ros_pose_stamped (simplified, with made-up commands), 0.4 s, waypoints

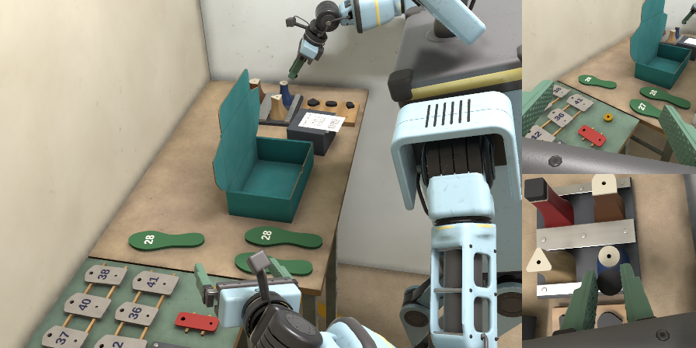R 516 -518 116, 51 7 -86, 16 -99 1, 24. L 347 467 284, 59 -77 -25, -80 -54 -26, 110. Base. Camera 82 1049 934, 28 -76 -59, -95 -29 -8
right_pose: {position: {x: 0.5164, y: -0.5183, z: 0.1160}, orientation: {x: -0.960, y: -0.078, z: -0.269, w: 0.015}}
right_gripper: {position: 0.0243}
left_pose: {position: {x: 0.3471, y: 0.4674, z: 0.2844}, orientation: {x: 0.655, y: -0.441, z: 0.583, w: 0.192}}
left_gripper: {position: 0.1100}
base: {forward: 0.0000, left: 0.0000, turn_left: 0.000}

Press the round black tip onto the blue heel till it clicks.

right_pose: {position: {x: 0.5215, y: -0.5181, z: 0.1152}, orientation: {x: -0.960, y: -0.078, z: -0.269, w: 0.014}}
right_gripper: {position: 0.0003}
left_pose: {position: {x: 0.3470, y: 0.4674, z: 0.2843}, orientation: {x: 0.655, y: -0.441, z: 0.583, w: 0.192}}
